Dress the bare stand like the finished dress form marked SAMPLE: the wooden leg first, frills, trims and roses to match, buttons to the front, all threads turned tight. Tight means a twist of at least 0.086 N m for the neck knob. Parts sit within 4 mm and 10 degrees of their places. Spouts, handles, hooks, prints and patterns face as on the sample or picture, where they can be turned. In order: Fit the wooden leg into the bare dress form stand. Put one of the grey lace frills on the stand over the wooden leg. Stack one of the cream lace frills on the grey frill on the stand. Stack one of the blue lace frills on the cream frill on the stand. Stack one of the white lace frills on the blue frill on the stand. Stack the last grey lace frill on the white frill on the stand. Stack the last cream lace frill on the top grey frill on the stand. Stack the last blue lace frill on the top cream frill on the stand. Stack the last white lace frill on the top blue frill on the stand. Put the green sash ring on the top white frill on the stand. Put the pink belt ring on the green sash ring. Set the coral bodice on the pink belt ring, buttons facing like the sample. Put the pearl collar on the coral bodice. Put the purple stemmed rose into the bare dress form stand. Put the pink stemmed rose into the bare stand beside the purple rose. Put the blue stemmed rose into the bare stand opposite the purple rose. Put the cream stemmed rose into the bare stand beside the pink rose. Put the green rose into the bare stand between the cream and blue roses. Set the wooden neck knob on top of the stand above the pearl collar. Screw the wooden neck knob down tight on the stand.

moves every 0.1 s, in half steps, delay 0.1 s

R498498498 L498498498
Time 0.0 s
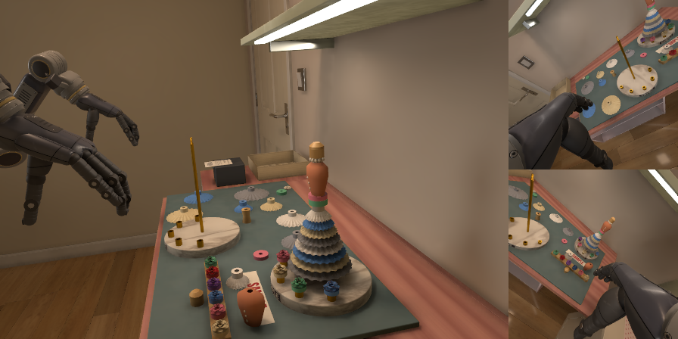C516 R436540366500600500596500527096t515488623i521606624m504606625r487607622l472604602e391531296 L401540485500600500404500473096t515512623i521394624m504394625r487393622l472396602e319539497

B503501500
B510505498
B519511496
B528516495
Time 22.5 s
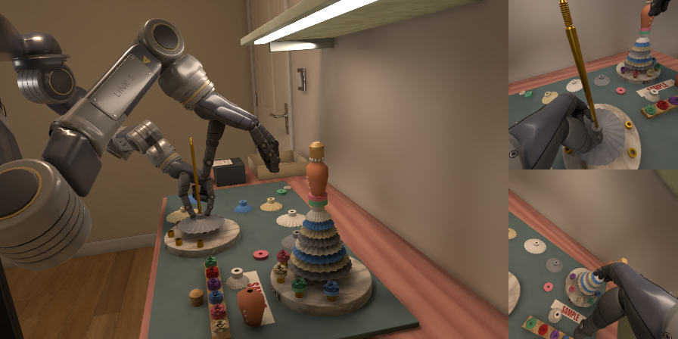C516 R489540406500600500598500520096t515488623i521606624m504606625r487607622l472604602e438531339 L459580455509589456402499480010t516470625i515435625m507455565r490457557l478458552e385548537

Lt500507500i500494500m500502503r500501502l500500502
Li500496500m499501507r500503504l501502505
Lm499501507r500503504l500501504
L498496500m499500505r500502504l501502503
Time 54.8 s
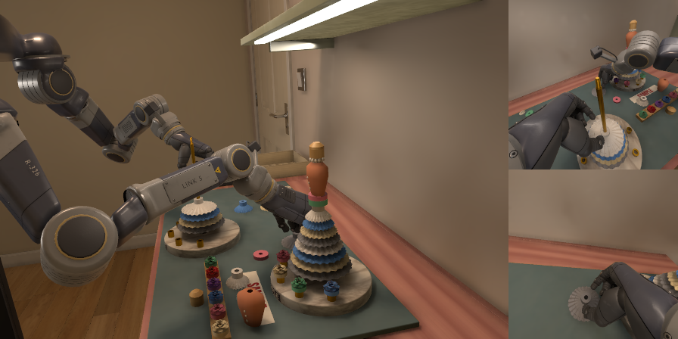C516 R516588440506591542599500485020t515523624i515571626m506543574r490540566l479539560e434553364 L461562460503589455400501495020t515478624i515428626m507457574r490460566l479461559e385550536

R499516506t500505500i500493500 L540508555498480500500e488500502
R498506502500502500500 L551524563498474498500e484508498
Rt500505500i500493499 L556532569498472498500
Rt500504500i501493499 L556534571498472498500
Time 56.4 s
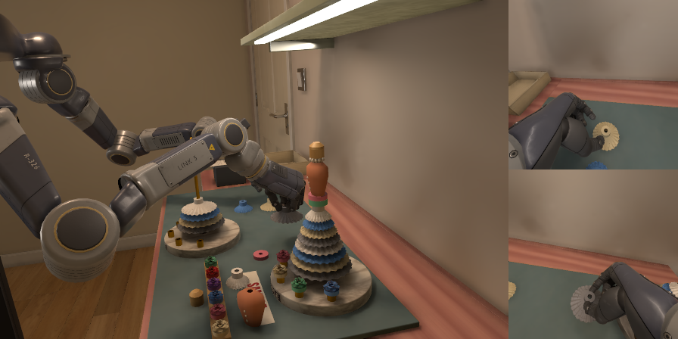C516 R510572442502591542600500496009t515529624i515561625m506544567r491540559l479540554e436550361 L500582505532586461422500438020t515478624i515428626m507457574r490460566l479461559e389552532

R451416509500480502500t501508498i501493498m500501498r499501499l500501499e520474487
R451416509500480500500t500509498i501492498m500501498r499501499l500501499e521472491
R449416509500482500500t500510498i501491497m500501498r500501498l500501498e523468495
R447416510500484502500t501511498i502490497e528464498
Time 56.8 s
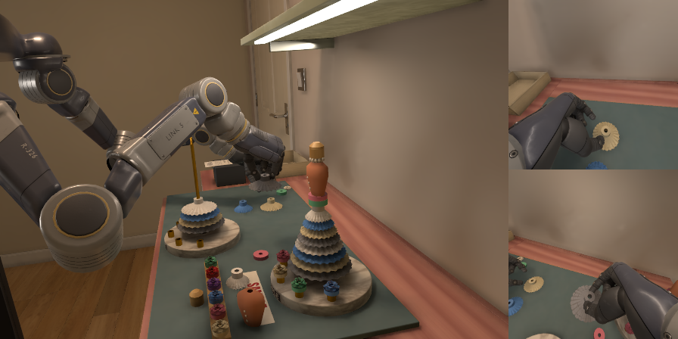C516 R499553444496591542599500511008t516530624i515561625m507545564r490541558l478541552e441544358 L500582505532586461422500438020t515478624i515428626m507457574r490460566l479461559e389552532

R443418510500484502500t501510497m500500499r500501499e529464502
R443420512500484500500r499501499e529462506
R441422512500486500500m500500499r499501499e529460508
R437424513500486500500e528458512
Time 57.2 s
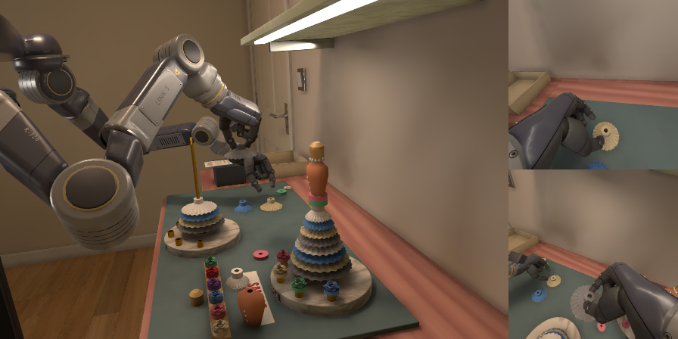C516 R487535447490591541597500522008t516530624i516561625m507545563r490542556l478542551e447536358 L500582505532586461422500438020t515478624i515428626m507457574r490460566l479461559e389552532

R432432516500486500500e527462516
R426444517500488500500e523468519
R426464517502490502500e515480520
R429488514502492502500e506494515
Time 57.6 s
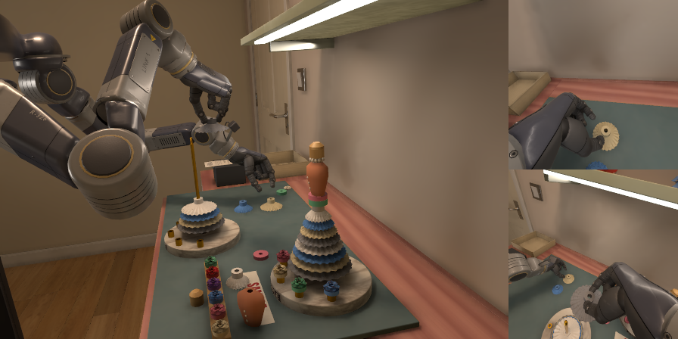C516 R471522450487591540595500531008t516530624i516561625m507545563r490543556l478542551e452528361 L500582505532586461422500438020t515478624i515428626m507457574r490460566l479461559e389552532

R441506510500492500500
R457518508500494500500t500507499i500493498
R475516506t500504500i500496499m500500501r500500501l500500501
R490506501500498500500t500504499m500499502r500500502
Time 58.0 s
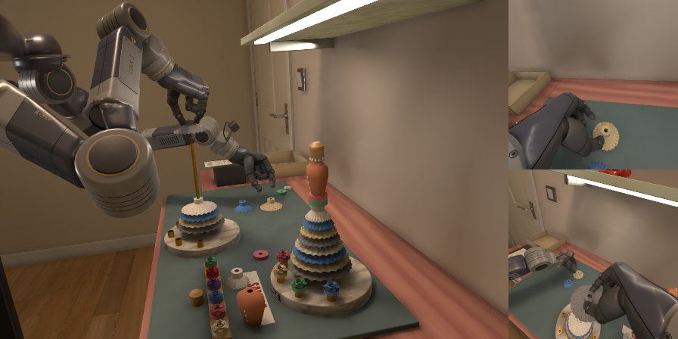C516 R460524453485591540593500536009t516529624i515561625m507545563r490543556l478542551e453528364 L500582505532586461422500438020t515478624i515428626m507457574r490460566l479461559e389552532

R498500498m500499503l501499502
Rr500499502
hold
R498506498 L499506496
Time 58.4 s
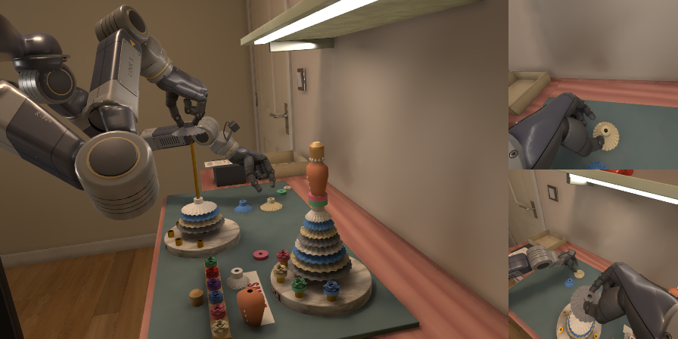C516 R460524453485591539593500536009t516529624i515561625m507544565r490542559l479541553e453529364 L500582505532586461422500438020t515478624i515428626m507457574r490460566l479461559e389552532

R498516498 L505518489
R500524498 L508528485
R502526498 L508528485
R500524498 L508524487500498500500
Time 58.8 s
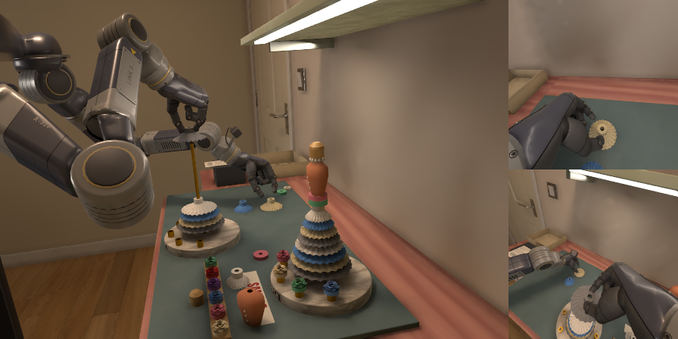C516 R460528453485591539593500536009t516529624i515561625m507544566r490541559l479541553e451532363 L502587503531586461422500438020t515478624i515428626m507457574r490460566l479461559e390553530

R498522500 L506520487500496502500
R498530500 L503514492t500495500i500507500
R498544498 L499506496500502500500
R498560498e465540481 Lt500495500i501508500
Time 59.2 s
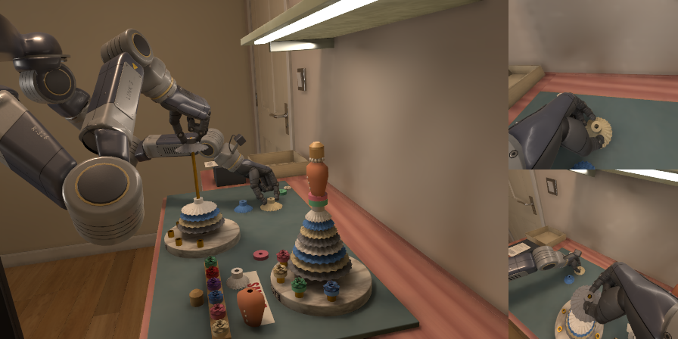C516 R460535453485591539593500536009t516529624i515561625m507544566r490541559l479541553e448537362 L503591500531587461423499436016t515475625i515432626m507457574r490460566l479461559e391554528

R498576498e454546476 L498496500t500495500i501508500
R498584498e444554478 Lt500496500i501507500
R498586498e439552482 Lt500499500i500504499
R498580498m500500501l500500501e443544486 Lt501494498i501507497m500500499r500500499
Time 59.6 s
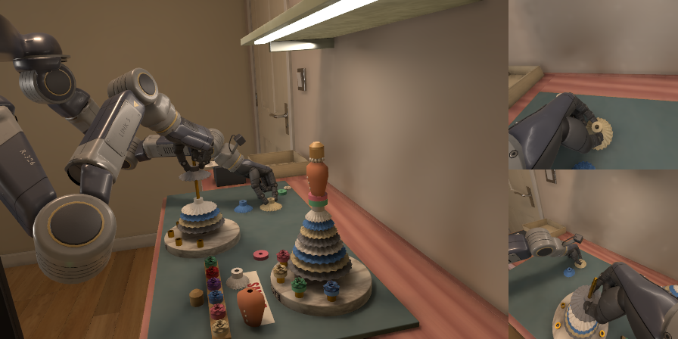C516 R460552453484591540593500537009t516529624i515562625m507544566r490541559l479541553e438547357 L503591500531587461422500437010t515472625i515438627m507457574r490460566l479461559e391554528

R498564500t500505499e452534491 Lt501489497i502510496m500500497r500500497l501499498
R498546500t500506499i501494498e465522495 Lt501487496i502511496
R498530498t500505499i501495498m500500499r500501499l501500499e477512495 Lm500500497r500500497l501500497
R498518498t500504499m500501500 Lm500500497r500500497l500500498
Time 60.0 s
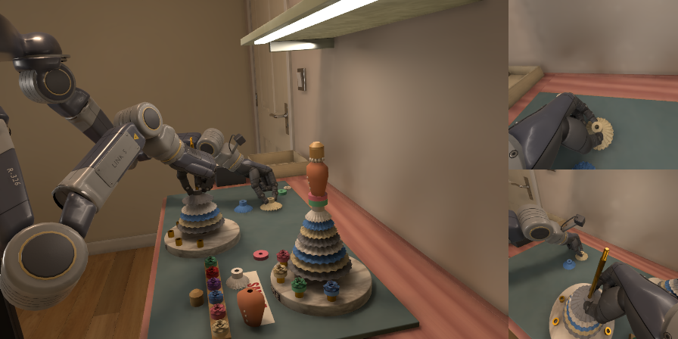C516 R460565453485591540593500536008t516529624i516561625m507544566r490541559l478541554e427555355 L503591500531587461422500437008t516471624i516439625m507456572r491460563l479460557e391554528

R500506498500498498500i500496499r500501500l501500500 Lm500500497l500500498
Rt500502500i500498500m500500501r500500501 Lm500500497r499500497l500500498
R498500498500502500500t500501500i500500501m500499500l500500501 Lt500493498i501508498m500500497l500499498
Rt500499500i500501500 Lt500496499i501505499m500500497r500499498l500499498
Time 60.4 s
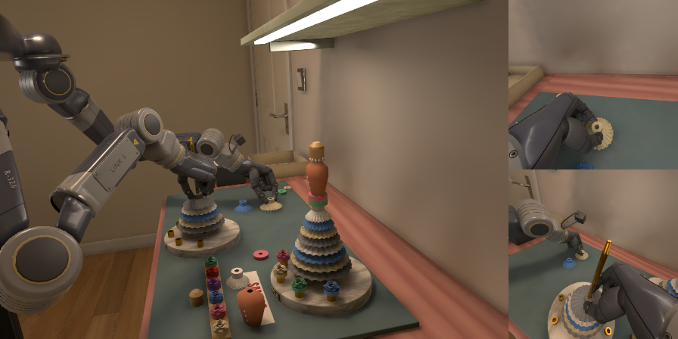C516 R460567453485591539593499537009t516529624i515562625m507544566r490542559l479541554e425556354 L503591500531587461422500437008t516471624i516439625m507456568r490460560l479460554e391554528

Rt500497500i500502500 Lt500495499
Rt500496500i500504499r500500499 Lr500499500
Rt500494500i500507500m500500502r500499501l500499501 Lm500500501
Rt500496500m500499503r500500502l500499503
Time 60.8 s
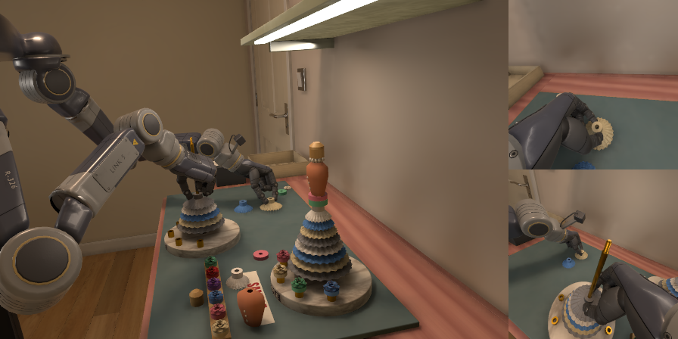C516 R460567453485591540593499536014t516526624i516565625m507544566r490542559l478541554e425556354 L503591500531587461422500437009t515471624i516439626m507456566r490459559l479460553e391554528

Ri500504500m500500506r500501503l501499504 Li500506498l500500501
Rm499500505r500501503l501499504 Lt500494499
R499488496m499501504r500500502l500500502 L498492500m500500499
R502470488r500500502l500500501 L498478500t500493498i501506498r500499499l500500499
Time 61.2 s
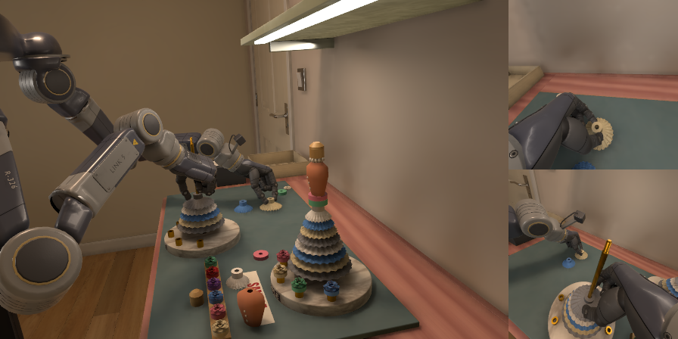C516 R460567453485591540593500536020t515523624i516571625m506543572r490542563l479539559e425556354 L503591500531587461422500437009t515472624i515439625m507456566r490459559l478460554e391554528

R505460479500498500500r500499501 L495460495500502498500i501507498e506488513
R510458472500494500500m500500501r500499501 L488446486500506498500e504484518
R519472461500488500500r500499501 L478436473500510500500m500499499e504484518
R528498443500480500500i499500500 L468426462500512502500l501499500e504484518
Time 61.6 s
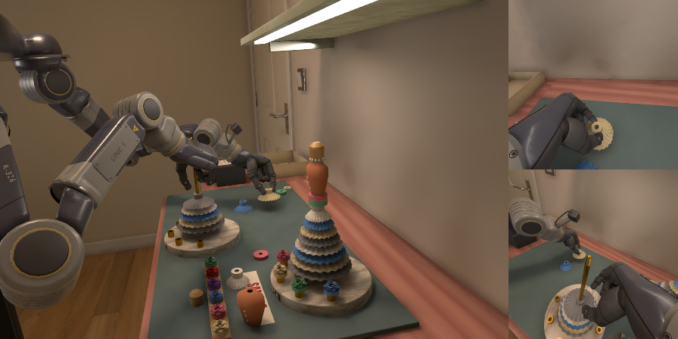C516 R463559448484591539592499539020t515522624i516571625m506544574r490541564l478539559e428553352 L502581499531586460420500440009t515471624i515439625m507456566r490458558l478460553e392552531

R538522428500474500500r500499501 L462420457500514502500e506482517
R545538419500470500500 L459416453500516500500t500492498i501508498r500500499l500499499e509478519
R549542416500468500500 L457418454500518500500t500490498i501509498m500500499e513474518
R551542416500468500500 L457420456500518500500t501489497i502510497r500499498l500500499e518472516
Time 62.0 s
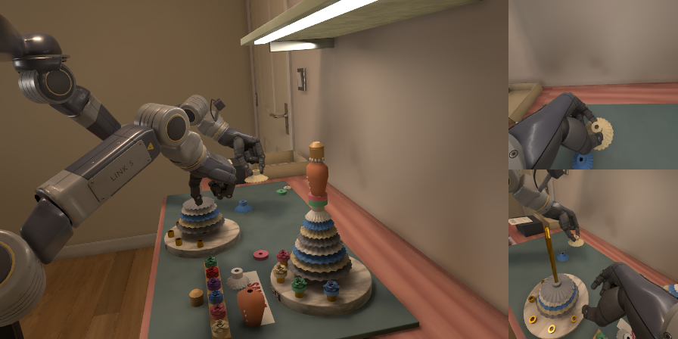C516 R471564432476591535582500557020t515522624i515571625m506543574r490540566l478539559e421550341 L493563489526587457414500449009t515471624i515439626m507455565r490458558l478458552e393548534

R551540416500468500500 L457420456500518500500t501488497i502511496m500500498e523468517
R551536416500466500500 L457420456500520502500l500500499e527464516
R547534419500468500500 L455420456500520502500e530462514
R542534425500470498500 L455420456500520500500e532460512
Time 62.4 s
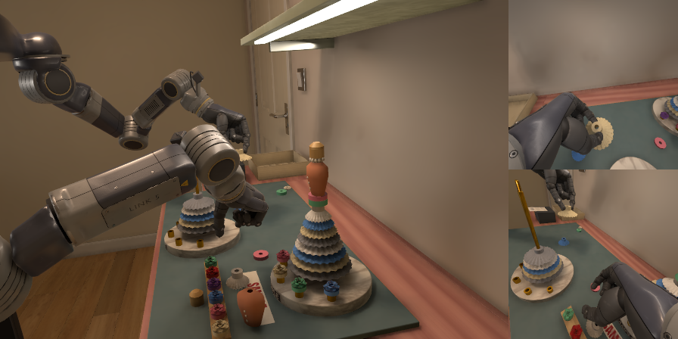C516 R483573412468590528566500575020t515522624i515571625m506543574r490540566l478539559e420546336 L484546479519587455408500461009t515471624i516439625m507455563r490457556l478458551e397541538

R528534443500476498500 L455420456498522500500e534458509
R510534470500482498500 L453422456498524500500e533456507
R499526490498490498500 L449428453500524500500e535456503
R496512499498496500500 L446436449500522500500e536460497
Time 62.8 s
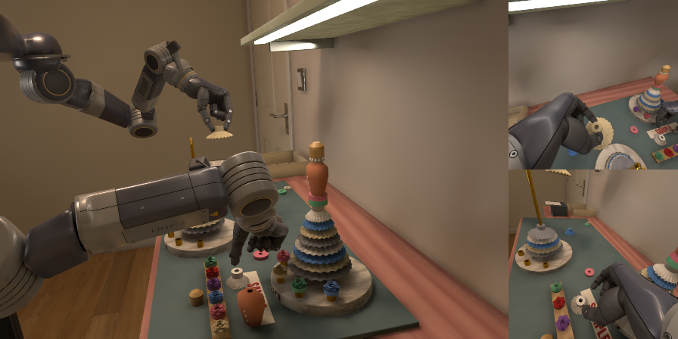C516 R488581402464590523553499585020t515522624i515571625m506543574r490540566l478539559e424544336 L473529469511587452403500477009t515471624i516439625m507455563r490457556l478458551e404532540

L448456447498522500500t500490498i501509498e529474492
L452484448498520500500t500489497i501510497e519492489
L462506459500516500500t500491497i501510497
L472518472500512500500t500495499i501507498
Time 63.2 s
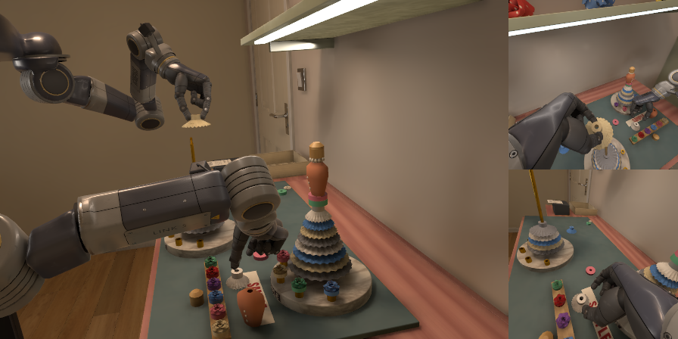C516 R488582402464590522552500586020t515522624i515571625m506543574r490540566l478539559e425544337 L462521457504587451400500493008t515470624i515439626m507455563r490457556l478458551e411526539

L484518484498508500500t500496499i501505499m499500502r500501501l501500501
L493508493m499500503r500501502l501501502
hold
R498498500 Lm500500502r500501502l500501502
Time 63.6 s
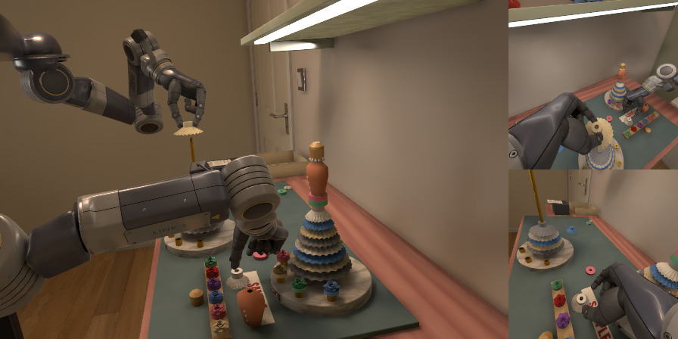C516 R488582402464591522552500586020t515522624i515571625m506543574r490540566l478539559e425544337 L460524454501586450400500498009t515471624i516439626m506455565r490458558l479459552e410529538

hold
L498506502502500500500
L500518502506500497500t501494499i501506498
L500526502508500497500
L498528502t501493498i501507498r499499499
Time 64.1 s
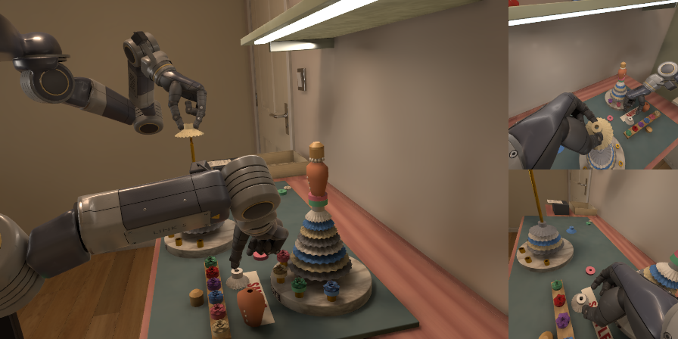C516 R488582402464591522552500585020t515522624i515571625m506543574r490540566l478539559e425543337 L460526454502587452400501498009t515471624i516439626m506455566r490459559l478460554e410529538

L498528500502500500500l501499499
L498528500
L496540501t500494499i500506499e476524501
L496560503e462538501
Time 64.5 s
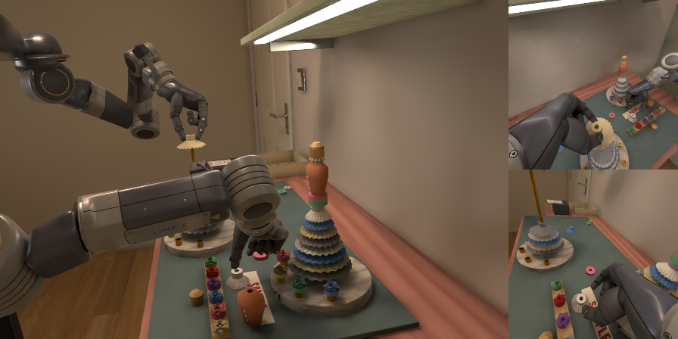C516 R488582402464591522552500585020t515522624i515571625m506543574r490540566l478539559e425543337 L460533455502589454400501498009t516471624i516439626m506455566r490458558l479459553e407533537

L498578502r500501501l500501501e449552495
L498590500e440558488
L498588500e441552486
L498574500t500492498i501508497e450542487
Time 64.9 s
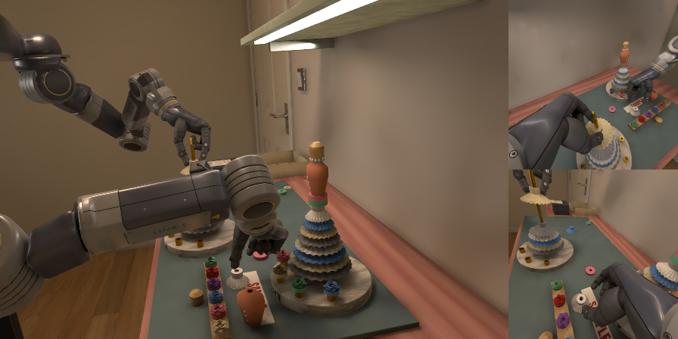C516 R488582402464591522552500585020t515522624i515571625m506543574r490540566l478539559e425544337 L460550455502589454400501498009t516471624i515439626m506455566r490458559l478460554e396544536

L498556500i501509497m500500499r500499499l501499499e462528489
L498538502t500491498r500499498e475516493
L498520502t500494499i501505499
L496506501500498500500r500501500
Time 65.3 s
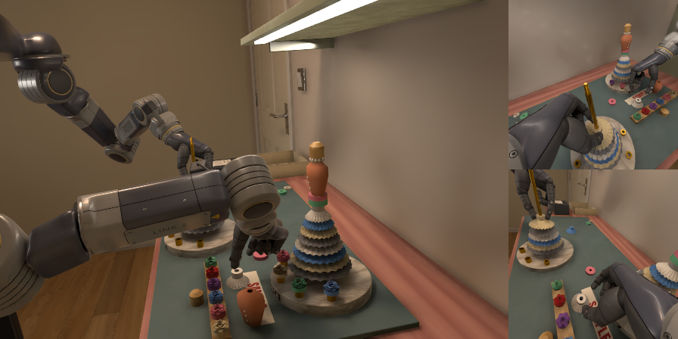C516 R488582402464591522552500585020t515522624i515571625m506543574r490540566l478539559e425543337 L460563455502589454400501498009t515471624i515439626m506455565r490458558l479459553e387551534

Lt500497499i501503499r500500501
L498498500t500500499i500501500
Lt500502500i499499500
Lt500503500i499498500
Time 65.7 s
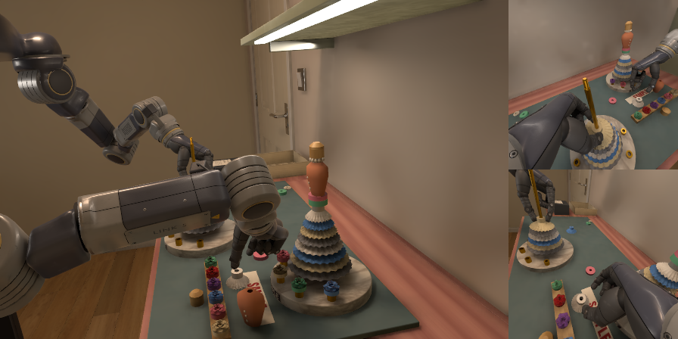C516 R488582402464591522552500585020t515522624i515571625m506543574r490540566l478539559e425544337 L460564455502589454400501497010t515472624i516439626m506455565r490458559l479459553e386551534

Lt500504500i499496499
Lt500507500i500491499m500500502r500501501l500501502
Lt500503500r500500502
Li500495500m500502505r500500502
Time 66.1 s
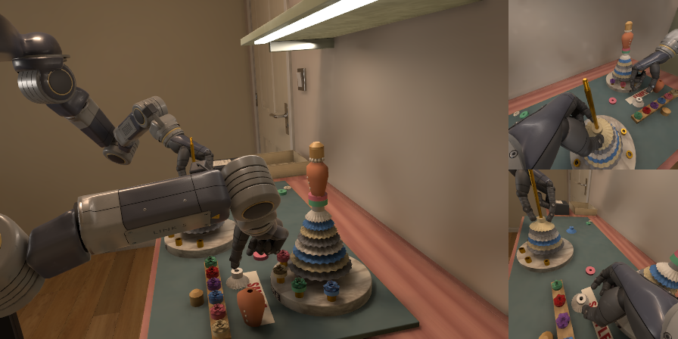C516 R488582402464591522552500585020t515522624i515571625m506543574r490540566l478539559e425544337 L460564455502589454400501497017t515477624i515434625m506455566r490458559l479459553e386551534

L497490505r500500502l500500502
L496474513500502500500m500500506r500500502
L497464523500500500500r500500502l500500502
L500460528500496500500m500500502r500500502
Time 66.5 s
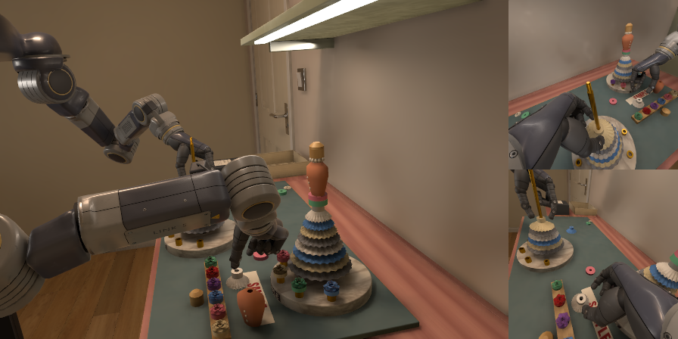C516 R488582402464591522552500585020t515522624i515571625m506543574r490540566l478539559e425544337 L460561456502589454400501497020t515478624i515429625m506457571r490458562l478460556e387550535

L503474538500490500500m500500501r500500502l500500502
L511498551500482498500r500500502e475500510
L521522564498476498500
L526540573498472500500r500501501l501500501
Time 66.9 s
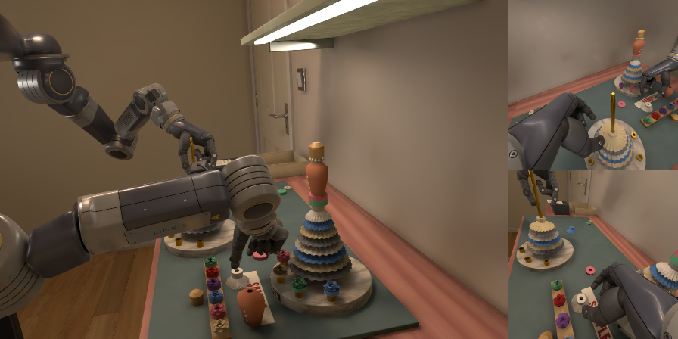C516 R488582402464591522552500585020t515522624i515571625m506543574r490540566l478539559e425544337 L462556465506589454401502489020t515478624i515429625m506457574r490458564l478460558e385548538

L529550579498468500500
L530550583498466500500r500501501l501501501e455522484
L530546585498466500500e464516485
L530544585498468498500e471516484
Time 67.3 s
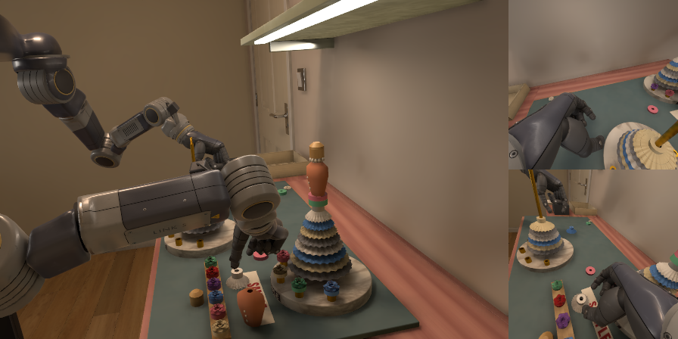C516 R488582402464591522552500585020t515522624i515571625m506543574r490540566l478539559e425544337 L469566482517588455406501466020t515478624i515429625m506457574r490459565l479460559e374554535

L528542581498468498500e482516484
L527542575500470500500
L524538555500474500500
L518534526500482500500
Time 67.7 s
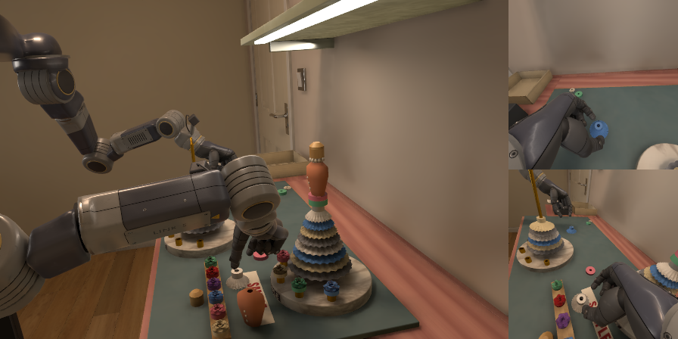C516 R488582402464591522552500585020t515522624i515571625m506543574r490540566l478539559e425544337 L476576500527587459417500445020t515478624i515429625m506457574r490460566l479461560e369557531

L511524505500490500500
L504510499
hold
hold
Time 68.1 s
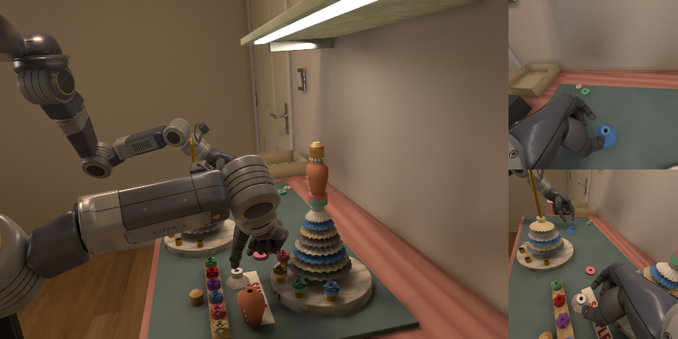C516 R488582402464591522552500585020t515522624i515571625m506543574r490540566l478539559e425544337 L480582503531587461422500438020t515478624i515429625m506457574r490460566l479461560e370559528

L501512494
L506526487
L508530485
L506528485e505504491
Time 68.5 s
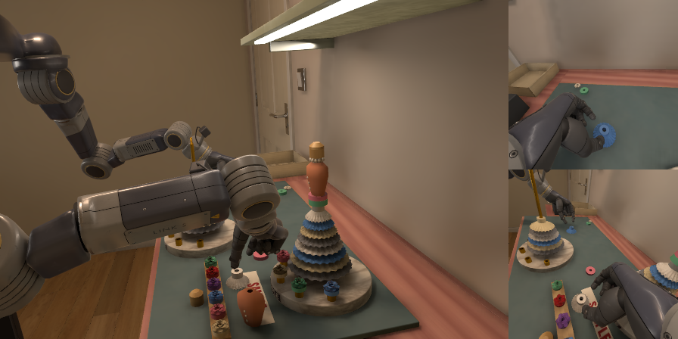C516 R488582402464591522552500586020t515522624i515571625m506543574r490540566l478539559e425544337 L481585502531587461422500438020t515478624i515429625m506457574r490460566l479461560e370560527

L505522489500498500500
L505518491t500496500i500504500
L503510495t500495500i500505500
L500502500500500498500i500505500
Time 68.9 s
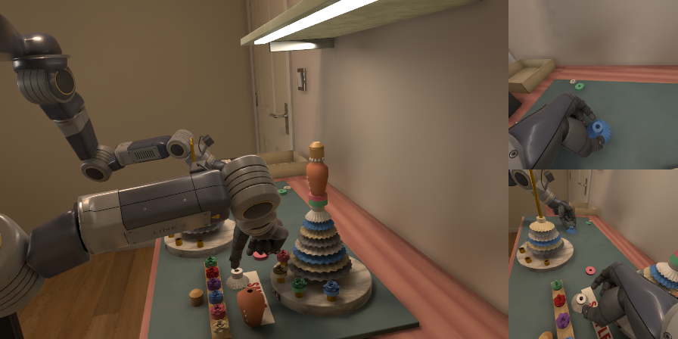C516 R488582402464591522552500586020t515522624i515571625m506543574r490540566l478539559e425544337 L482590499531587461422500437019t515477624i515429625m506457574r490460566l479461560e371562525

Lt500496500i500505500
Lt500496500i500505500
Li500505500
Lt500496500i501505500
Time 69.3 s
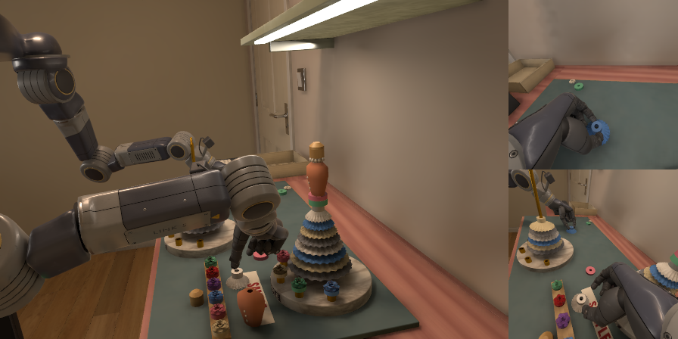C516 R488582402464591522552500585020t515522624i515571625m506543574r490540566l478539559e425544337 L483591499532587461422500437010t515471624i515436626m507457574r490460566l479461560e371562524

Lt500498499i501503499
L498496500t500493498i501507498m500500498r500500498l500500498
L498484500t501489497i501511496m500500497r500500497
L496468499500502500500m500500497r500500497l501500497
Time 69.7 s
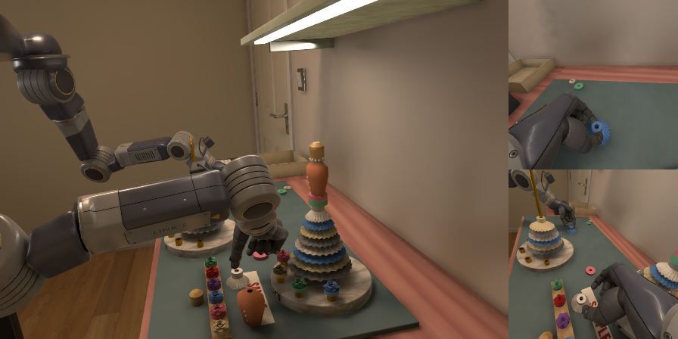C516 R488582402464591522552500585020t515522624i515571625m506543574r490540566l478539559e425544337 L483590499532587461422500437008t515471624i516438625m506457574r490460565l479461559e371562524

L493450491500506500500t501488497m500500497r500500497
L491434479500508500500m500500497r500500497l501499497e522478529
L485420466500512500500m500500497r500500497e531472534
L480410456500516500500t502489497i502510497m500500497r500500497l500500498e537470531
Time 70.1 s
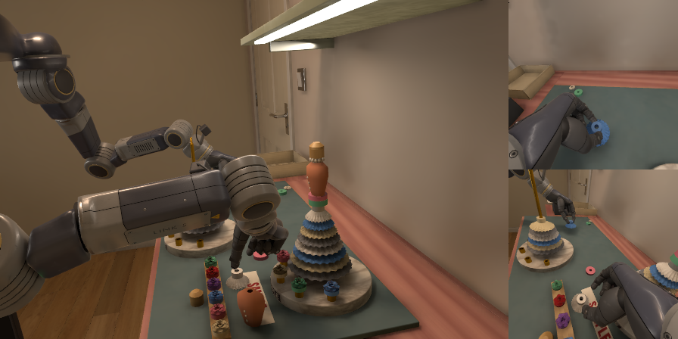C516 R488582402464591522552500585020t515522624i515571625m506543574r490540566l478539559e425544337 L482580497530587460420500440007t515470624i515439625m507456569r490460561l479461556e373559528

L479408452500518500500m500500497r500499497l500500498e543466530
L477408453500518500500e549462530
L475408451500520500500m500500497r499499498l500499498e553458529
L475408451498520500500e558452524
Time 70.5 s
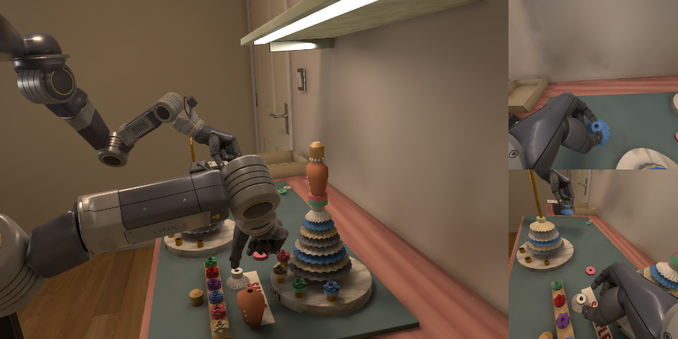C516 R488582402464591522552500586020t515522624i515571625m506543574r490540566l478539559e425544337 L477560487525587457413500450007t515469624i516438625m507456566r491459558l479460553e382552535

L475410451498522500500e559448520
L473410451500524500500m500499499r500499499l500499499e559446518
L471410452500526500500e560442512
L470414448500526500500e561440505
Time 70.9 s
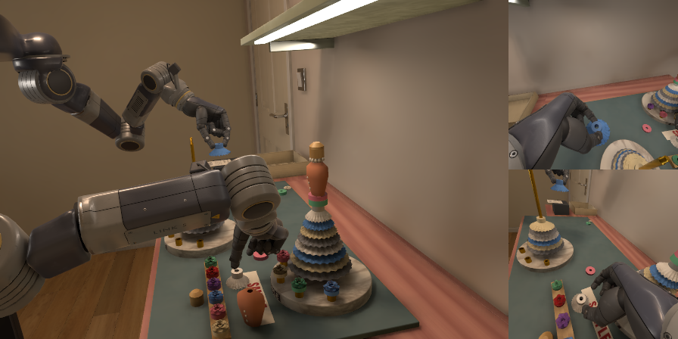C516 R488582402464591522552500586020t515522624i515571625m506543574r490540566l478539559e425544337 L471540476517587453406500466007t515469624i516438625m507456564r490458557l478459551e395541540

L468422446500526500500e559444500
L466432444498526500500e551452493
L468460446498522500500e537470489
L473490451500518500500
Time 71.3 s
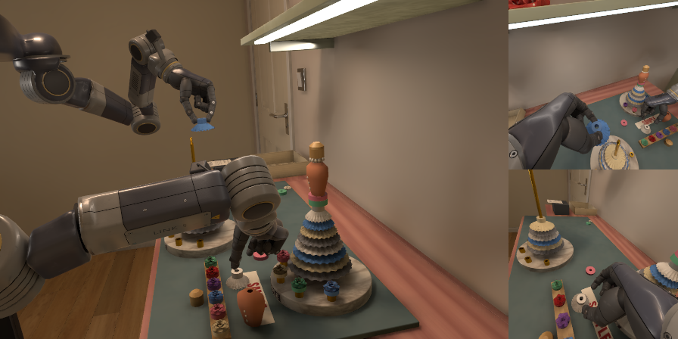C516 R488582402464591522552500585020t515522624i515571625m506543574r490540566l478539559e425544337 L464522464508587451401500485008t515469624i516438625m507455563r490458556l478458551e408528540

L479512463500516500500
L486522474498512500500
L492516487498506500500
Lt503489497r500499500
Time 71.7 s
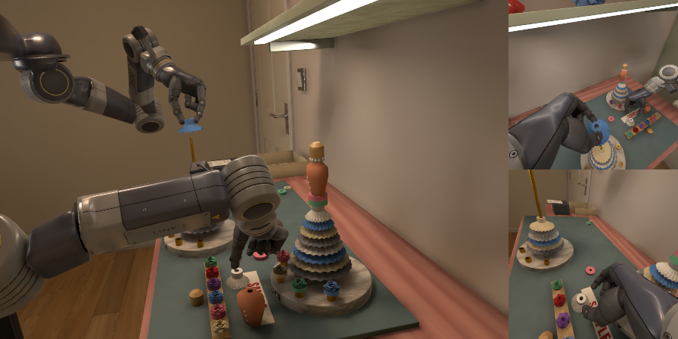C516 R488582402464591522552500586020t515522624i515571625m506543574r490540566l478539559e425544337 L460524455502587450400500497008t515469624i516438625m507455563r490458556l478458551e411528537

hold
hold
R493512505 L500512502
R487524510 L500526502
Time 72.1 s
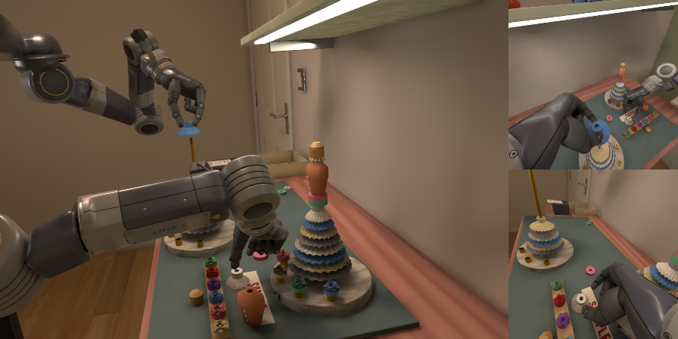C516 R488582402464591522552500585020t515522624i515571625m506543574r490540566l478539559e425544337 L459524454501587450400500498008t516469624i516438625m507455563r490457556l478458551e410529537

R485528510 L498528502
R485528510 L498526502
R487524508500498498500 L498524500
R491518505502498498500t500504500i500497500 L498528500
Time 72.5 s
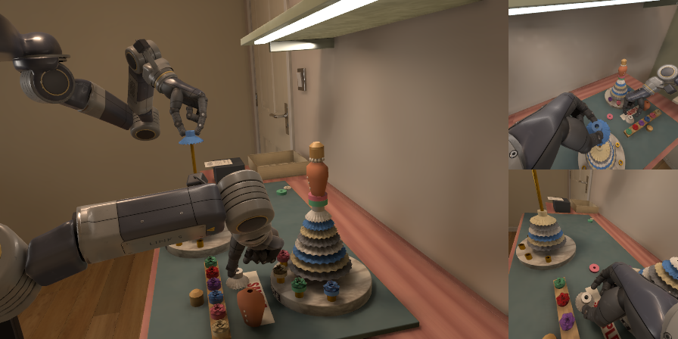C516 R485588404464590522552500585020t515522624i515571625m506543574r490540566l478539559e422547338 L460530455501587450400500498008t516469624i516438625m507455563r490457556l478458551e407534537

R494510503t500505500i500496500 L498544500e472528500
R496502501500502500500t499505500i500496500 L498562500
Rt499504500i500496500 L496578501
Rt500504500i500496500 L498584500
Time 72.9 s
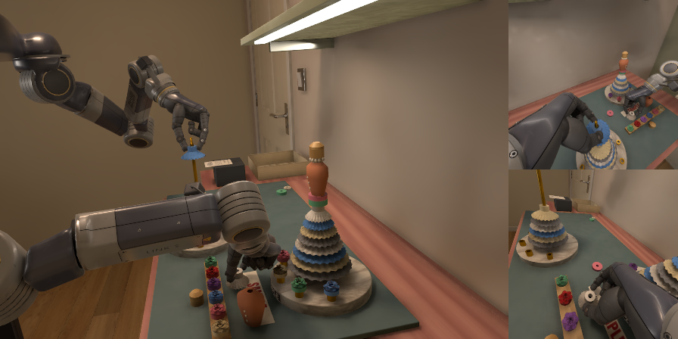C516 R484590405464591523552499586014t515527624i515568625m506543574r490540566l478539559e421549339 L460540455501587450400500498008t516469624i516438625m507455563r490457556l478458551e400541536

R498500500t500504500i500495500 L498576500e448542487
Rt500504500i500495500 L498560500
Rt500504500i500495500 L498542500
Rt500503499i500497499 L498526500
